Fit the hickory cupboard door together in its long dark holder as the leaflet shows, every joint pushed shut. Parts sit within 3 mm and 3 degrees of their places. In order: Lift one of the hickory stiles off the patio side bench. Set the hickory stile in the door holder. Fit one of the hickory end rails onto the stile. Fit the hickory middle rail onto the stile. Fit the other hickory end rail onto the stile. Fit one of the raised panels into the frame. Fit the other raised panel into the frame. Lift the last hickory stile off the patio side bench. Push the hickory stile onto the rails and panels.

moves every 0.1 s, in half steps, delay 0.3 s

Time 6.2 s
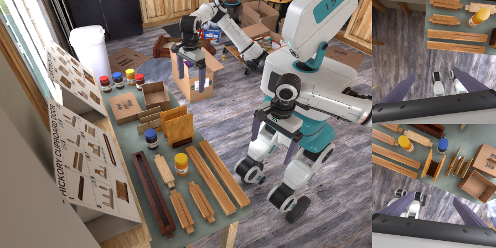C544 R499658480500600500438500578128e530603548 L565668390500600500438500578128e634614363

hold
R500496500 L500496500
R500486500e500486500 L500486500e500486500
R500470500e500468500 L500470500e500468500
R500458500e500458500 L500458500e500458500
R500450500e502456498 L500450500e500456502
R500450500e502456498 L500450500e500456502
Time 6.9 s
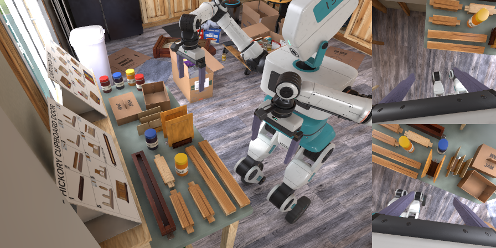C544 R499653480500600500438500578128e530600548 L565663390500600500438500578128e634611363

R500456500e500458500 L500456500e500458500
R500458500e500458500 L500458500e500458500
R500460500e500458500 L500460500e500460500
R500458500e500458500 L500458500e500460500
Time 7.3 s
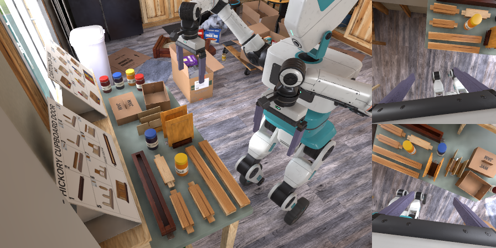C544 R499643480500600500438500578128e530591547 L565653390500600500438500578128e634601363

R500460500e500460500 L500460500e500458500
R500462500e498460500 L500462500e500460500
R500462500e498460500 L500462502e500460500
R500466500e498460502 L500466500e500462498
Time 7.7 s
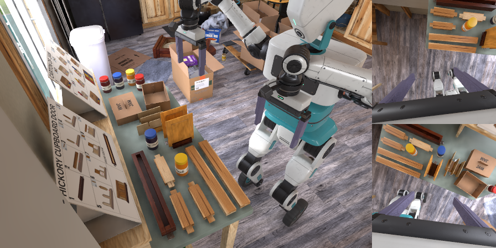C544 R499635480500600500438500578128e530581547 L565645390500600500438500578128e634592363

R500476500e498468502 L500476500e500468498
hold
hold
hold
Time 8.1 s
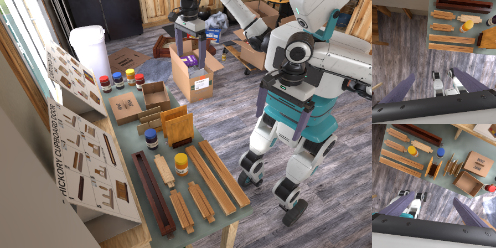C544 R499628480500600500438500578128e530573548 L565637390500600500438500578128e634584363

hold
hold
L500498500 B501500499
B508500495
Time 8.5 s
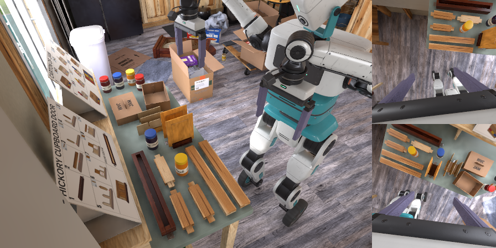C544 R499628480500600500438500578128e530573548 L565638390500600500438500578128e634584363

B519500488
B533499480
B544499473
R496502500 B553499467
B559498463
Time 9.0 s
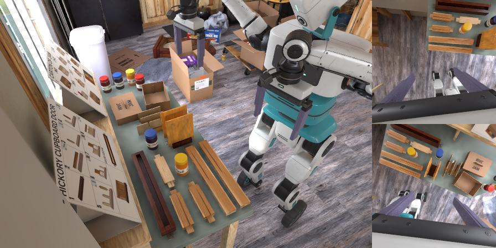C544 R495627480499600500440500580128e526573546 L559637388500600500440500580128e624583358

B562498462
B562498462
L498500502 B559498463
B553498466
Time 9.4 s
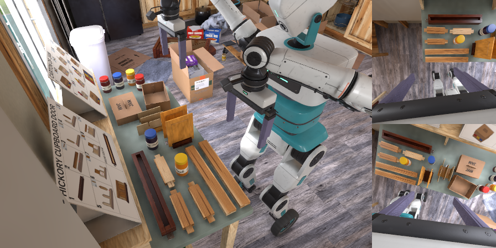C544 R476627480500600500448500586128e513573543 L531637382500600500448500586128e591583345

B545498472
B535499478
L504498500 B522500486
R502498500 L506498498 B509500494
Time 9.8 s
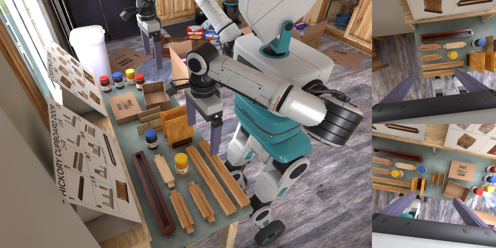C544 R456628482500600500458500591128e501573540 L500638379500600500458500591128e557583336

hold
R504498500
hold
hold
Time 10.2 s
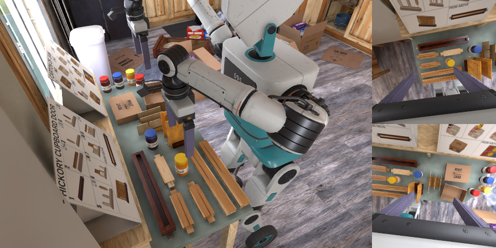C544 R449628483500600500461500592128e498573540 L490637378501600500461500592128e549584334

hold
hold
R508506502494504500460 L504512502500492500460
R518512504488510500460 L510526506500484500460
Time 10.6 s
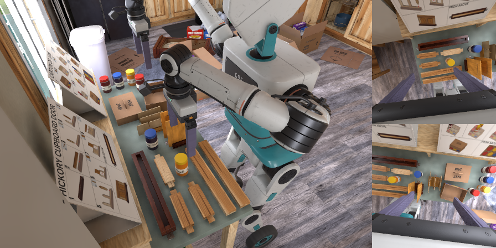C544 R450628483500600500461500592128e498573540 L490637378500600500461500592128e550584334

R532520509480518500460 L516546510500472500460
R542526511470522499500 L522562514500460500500
R548532505460524499500 L526572517500454500460
R548536497456522495460 L528576517500450500460e508508490
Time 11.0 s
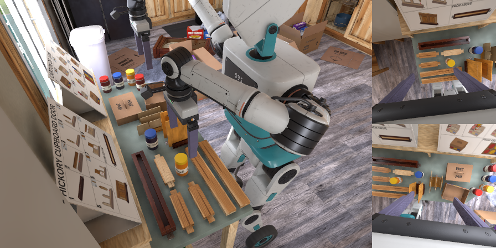C544 R453629484500600494466506594128e501577547 L492641379500600500453500589128e550585333

R544534485454518493460 L528578517502448500474e506506492
R541530473450512491476 L528578517502450500500
R533526461450506489500 L530580517500450500500
R527522451450500487500 L530580519500448500500
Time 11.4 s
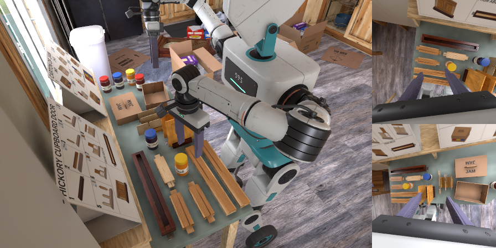C544 R463637484497593465483535592062e506604567 L497657383500600499425501566054e551587331

R523516440450496485500 L528580517502448500500
R521512432452492483500 L528578517502450500500e484510506
R520504418454488481500 L530578517500450500500e478508512
R520498410458484481500e494524490 L528576517500450500500e474512511
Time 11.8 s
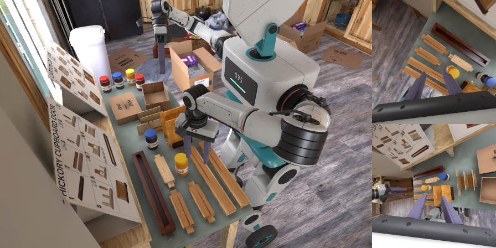C544 R470642475503573432490568573048e506640568 L504675386500600499406500533054e549590330

R518492418470486485500e484476500 L522562514502458500500
R513488434484490488500e474450501 L518548510502468500500
R513486442492494490500e462472485 L516540508500474500500
R513484440496496492500e449520461 L514540508500474500500
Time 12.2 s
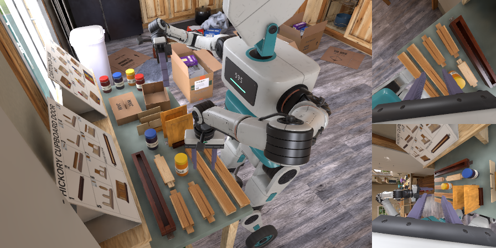C544 R474643457519547414496588547048e504645566 L509692390500600499400500497054e544592332

R517482432504496492500e427550431 L514542510500472500500
R521480428512498492500e418544414 L516544508500472500500
R521480434514500494500 L514538506500476500500
R519486444514502496500 L510528506502482500500
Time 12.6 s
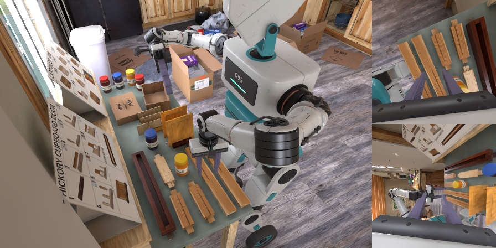C544 R478640444527541413500590543048e492647557 L513701392500600499403500476054e539595334

R513492462512502498500 L508518506502488500500
R506496480508500500500 L504512502500492500500
R502498492 L502506502
hold
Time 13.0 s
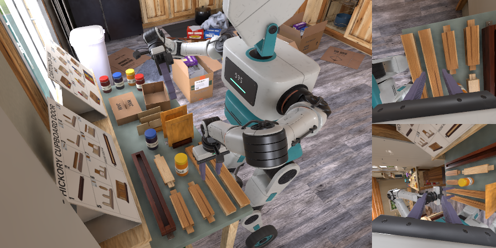C544 R483636430529549418503585552048e479648542 L515709394500600500408500460054e536599335

hold
hold
hold
L500516500
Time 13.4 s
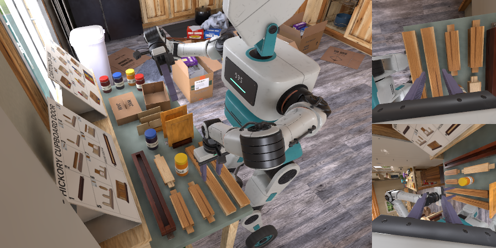C544 R483636428529551419503584554048e478648540 L516710394500600500409500458054e536599336

L502534500500498502500e488532500
L502546500e488552492
L500546498e490550494
L500536498e494538494
L500524500500500500479e496530496
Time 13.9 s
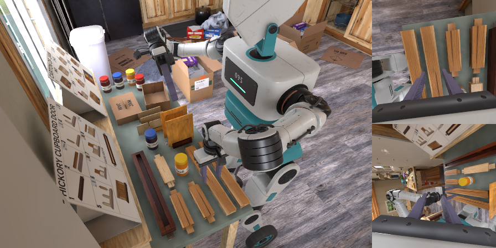C544 R483636428529551419503584554048e478648540 L516715394500600500410500457054e534605335

L500512500e498516498
L500506500e500508498
hold
hold
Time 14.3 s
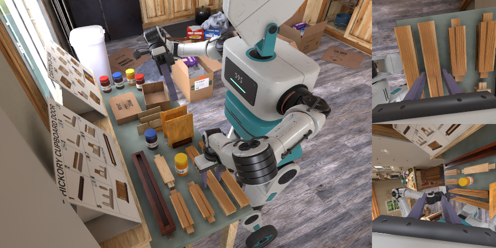C544 R483636428529551419503584554048e478647540 L516722394500600500410500457054e533612334

hold
hold
L500480500
L502454502
L504428506506494496500
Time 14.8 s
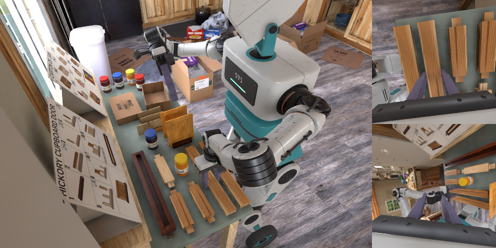C544 R483636428529551419503584554048e478648540 L516722394500600500410500457045e533612334

L512416508514486490500
L518420512522476484500
L522432514528470481500
L520438518530468479500
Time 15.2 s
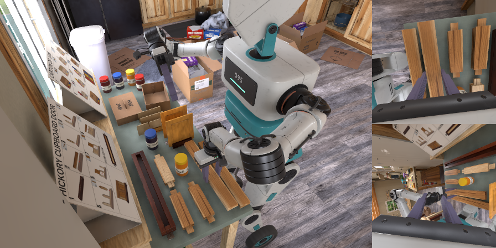C544 R483636428529551419503584554048e478648540 L517708395503600505412505453045e540605330

L518440518532468477500e559508465
L512440514532468477500
R500500496502502500500 L502440508530468479500
R506500480508504500500 L492440504530468479500
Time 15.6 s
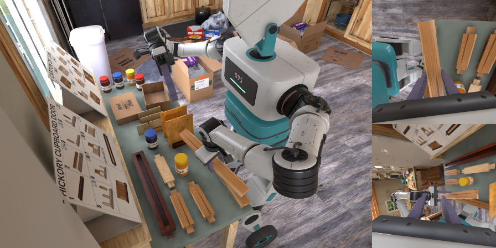C544 R483636428529551419503584554048e478648540 L522694398514595529428530438045e553605321

R515500462516506500500 L480438500532468479500
R517506438528510503500 L466438493532468479500
R520514424538514507500 L454438487530468477500
R516524422542518513500 L446438483530468479500
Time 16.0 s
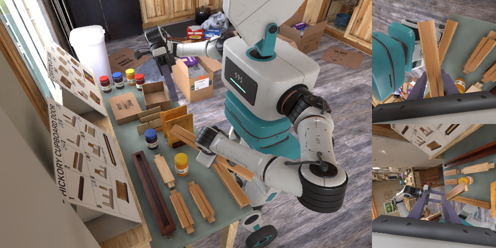C544 R485636424527556422505581559048e474645535 L520681400519582554451556433045e564610316

R509530428540522519500 L442438483530468481500
R505532442530520521500 L448446485526472483500
R501528458522516520500 L456454487522478484500e498504500
R499520472514512514500 L468466491516484488500e500500500
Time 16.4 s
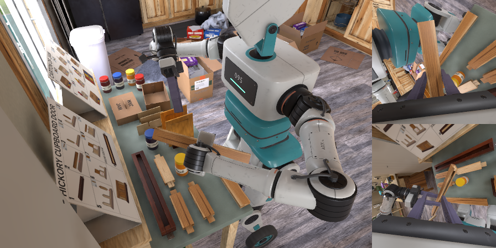C544 R488640408512578439507560579048e463630508 L509667396515564576478577440045e567613314

R500512482508508510500 L476476494510488494500
R500510490504504506500 L486486498506492496500
R500506494502502504500 L492492498504496498500
R498502496
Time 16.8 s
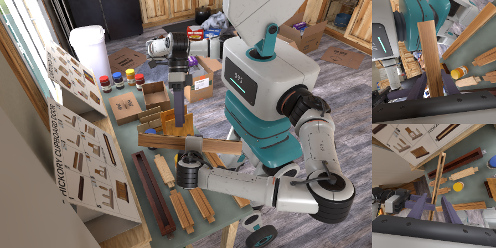C544 R488645401497586449509551586048e462623495 L502659394510552585493585448045e566614314

R500500498
R502500500500500500500
hold
hold
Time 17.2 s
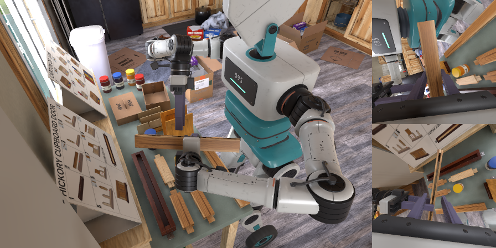C544 R488646400495586450509550586048e462622494 L501658394509551586495586450045e566614314

R500500500
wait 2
R500516492
R500532482498500502500
R498538476
R498538478
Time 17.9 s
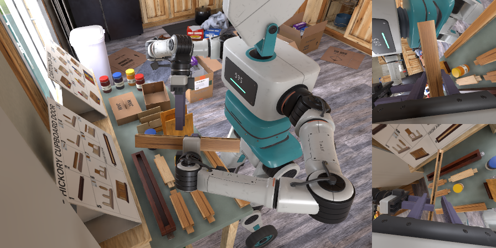C544 R488646400495586450509550586048e462623493 L501658394509551586495586449045e566614314

R498530484
R498520490500500500461
R500510494
R500504496
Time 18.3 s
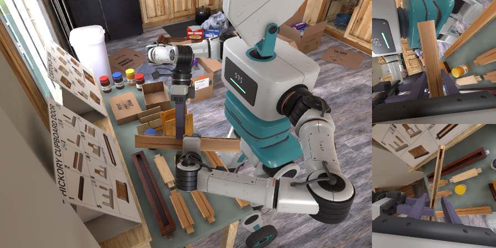C544 R488654395494586449508551586048e463627491 L501658394509551586495586449045e566614314

hold
hold
hold
hold
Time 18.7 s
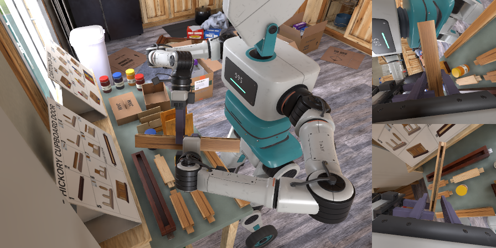C544 R488656394494586449508551586023e463628491 L501658394509551586495586449045e566614314

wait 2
L500498500502498500519
L500498498
L498498498500500500500
L498498498
hold
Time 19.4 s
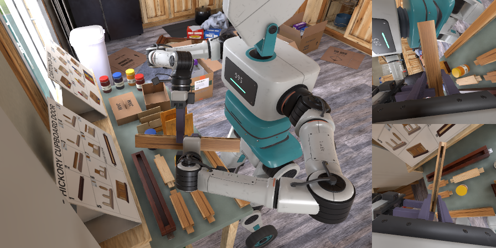C544 R488656394495586450508551586019e463628491 L501658394508550586495586450045e567615314

hold
hold
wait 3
L502500500
hold
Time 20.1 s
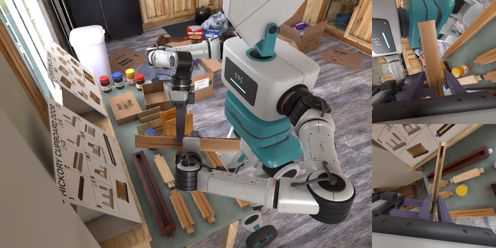C544 R488657394494586449508551586019e463628491 L501658393508551586495586450064e566614314

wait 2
L498490482
L497478460500498498500
L499472444502492492500
L503476440504484482500
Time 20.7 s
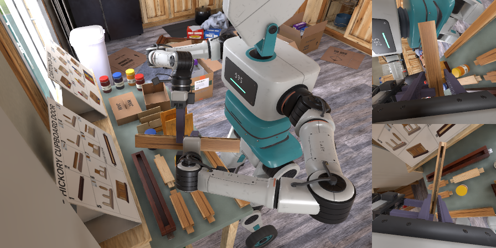C544 R488657394494586449508551586019e463628491 L501658393509551586495586450064e567614314

L511494456505476472500
L516512476507470464500
L518520488507468460500e542506493
L518522492507468460500e540504495
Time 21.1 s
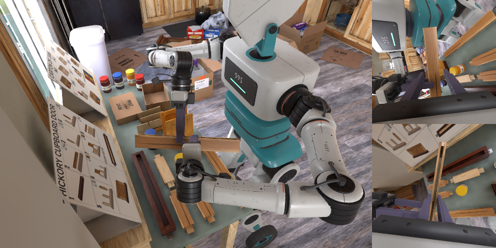C544 R488657394494586449508551586019e463628491 L501653381505548587507587452064e573615313

L516522492507468462500
L518526490507466462500
L518532490505466462500
L516538492505468462500
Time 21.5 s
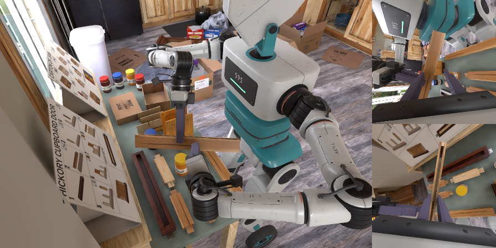C544 R488657394494586449508551586019e463628491 L505657379497543590543582462064e582616311

L514542492507468462500
L512548490507468460500
L512556492507468460500
L512562492507466462500
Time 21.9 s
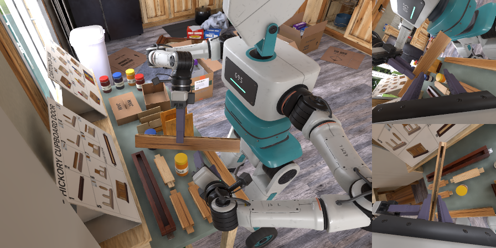C544 R488657394494586449508551586019e463628491 L508665377486541590572566481064e592620311

L512570492505466462500
R498500500500502500500 L510576492505468462500
R492508500502508498500 L508582492505468462500e512520502
R482520500504514496500 L508582494505468462500
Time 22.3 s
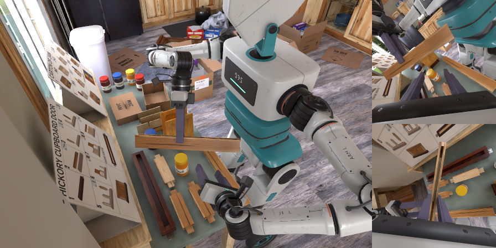C544 R488657394494586449508551586019e463628491 L511677375476542587591542505064e599623312

R468536499508526494500 L508574494505472466500
R454550499512536492500 L506560494505476472500
R446562499514544490500 L504546496502482480500
R444566499514546488500 L504530496500488488500
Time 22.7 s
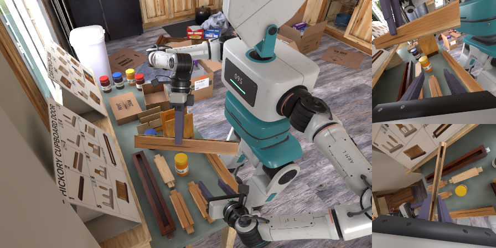C544 R485660393492587452516549586019e463629489 L513695374468546583595514529064e600627312

R444566501514546490500 L502518498500494492500
R444564501514546490500 L502510500500496496500
R446564499514546490500 L500504500500498498500
R448564499516546490500
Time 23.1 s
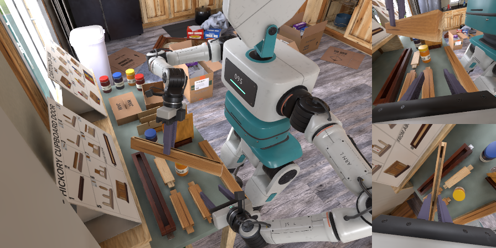C544 R473674393485593466548536580019e464632485 L514704373464549580592501540064e599628312

R448562499514546490500
R450558499512544492500
R458554501510536494500 L500500500
R470546499508526494500
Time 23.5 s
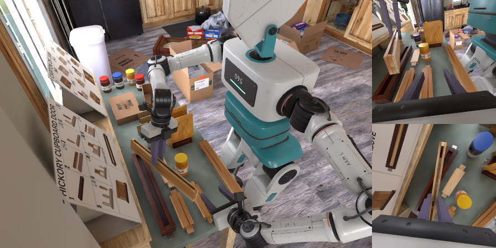C544 R461688393484597484575523562019e466636477 L514704373464550579591499541064e599628312

R482540500504516496500
R492538500
R498528500
R500514500500500500500
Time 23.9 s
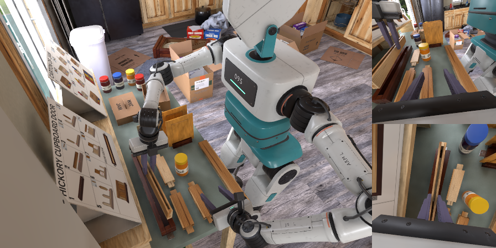C544 R453700393487599496590514542019e469639470 L514704373464550579591500541064e599628312

R500506498
hold
hold
hold
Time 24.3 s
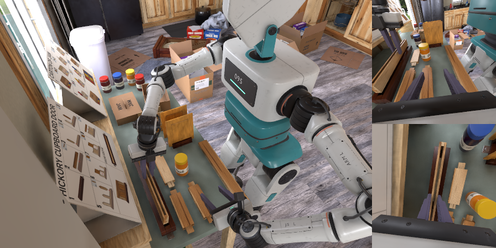C544 R452705393487599496590514541019e470641470 L514704373464550579591500541064e599628312

hold
hold
hold
R502496502
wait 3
R500500498
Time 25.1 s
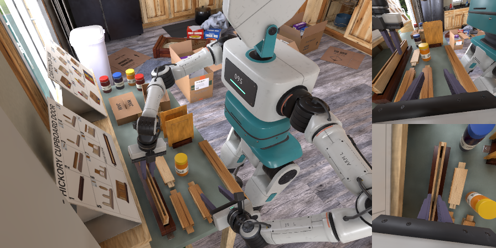C544 R453705393487599496590514541019e469641470 L514704373464550579591499541064e599628312

R502504498500500502500
R502506498
R502506496
R504504498498500498500
R506504500
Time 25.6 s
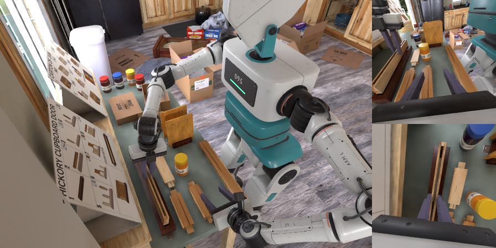C544 R453706393486599496590514541019e470641470 L514704373464550579591500541064e599628312

R504502502500500496500
R500502502502500492500
R500502500504500488500
R500502500506500486500
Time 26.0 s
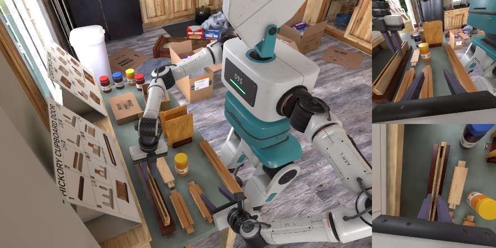C544 R453707392488599496590513541019e470642470 L514704373464550579591500541064e599628312

R500502500506500486500
R500504500504500490500
R502506500502500494500
R502508500
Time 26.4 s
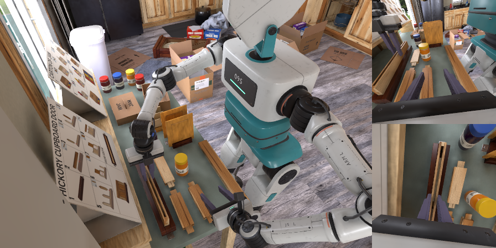C544 R453708392497600499591503541019e471641466 L514704373464550579591499541064e599628312

R502510500
R502510502
R502510500
R500510500
